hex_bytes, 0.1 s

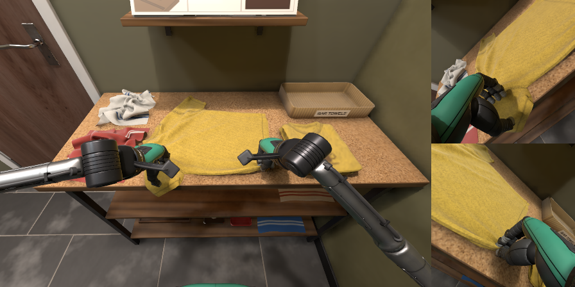R 141 435 307, 1 100 4, -5 -4 100, 0, tips 15 42 125, 23 53 126, 6 52 126, -12 47 121, -27 49 109. L -151 422 272, 0 100 2, -13 2 -99, 42, tips 15 -18 124, 21 -75 125, 4 -75 125, -12 -75 122, -27 -78 110. Base. Head 0 38. Camera 1256, 0 74 68, 100 0 0

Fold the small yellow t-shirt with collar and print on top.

800800800800800800FFF8008008008008008008008008008008008008008008008048008408008008008F7800800800800800800800800800800800800800800800800800800800800
